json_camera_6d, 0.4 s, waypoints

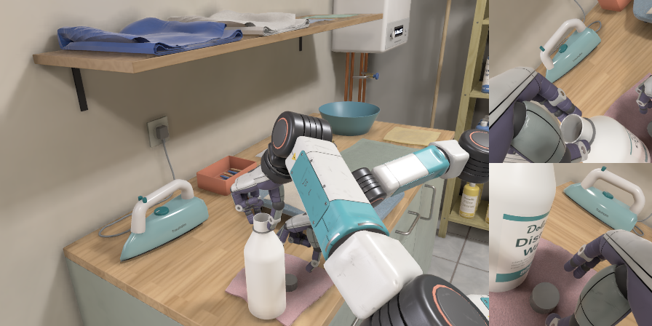R 111 216 879, -16 96 22, -86 -25 45, 56, tips 15 12 122, 23 83 123, 6 83 123, -9 32 78, -19 32 70. L 33 107 754, 5 92 39, 69 25 -68, 25, tips 15 -25 122, 23 -65 123, 7 -66 123, -8 -28 64, -17 -31 56. Camera 1459, -5 -92 -39
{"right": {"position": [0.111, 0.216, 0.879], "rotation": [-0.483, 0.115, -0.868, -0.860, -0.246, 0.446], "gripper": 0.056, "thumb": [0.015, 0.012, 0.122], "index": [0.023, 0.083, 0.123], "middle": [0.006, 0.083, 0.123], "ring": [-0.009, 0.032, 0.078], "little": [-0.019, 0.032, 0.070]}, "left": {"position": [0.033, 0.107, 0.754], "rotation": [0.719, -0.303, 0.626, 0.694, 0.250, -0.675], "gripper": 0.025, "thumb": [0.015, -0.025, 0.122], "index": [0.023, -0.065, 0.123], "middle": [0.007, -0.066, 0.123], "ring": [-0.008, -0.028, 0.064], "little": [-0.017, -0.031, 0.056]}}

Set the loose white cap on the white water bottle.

{"right": {"position": [0.102, 0.250, 0.881], "rotation": [-0.470, 0.129, -0.873, -0.875, -0.200, 0.441], "gripper": 0.057, "thumb": [0.015, 0.012, 0.122], "index": [0.023, 0.082, 0.123], "middle": [0.006, 0.083, 0.123], "ring": [-0.009, 0.031, 0.078], "little": [-0.018, 0.033, 0.071]}, "left": {"position": [0.033, 0.111, 0.756], "rotation": [0.719, -0.299, 0.627, 0.693, 0.246, -0.678], "gripper": 0.011, "thumb": [0.019, -0.056, 0.109], "index": [0.021, -0.047, 0.118], "middle": [0.006, -0.050, 0.116], "ring": [-0.008, -0.028, 0.063], "little": [-0.016, -0.031, 0.058]}}
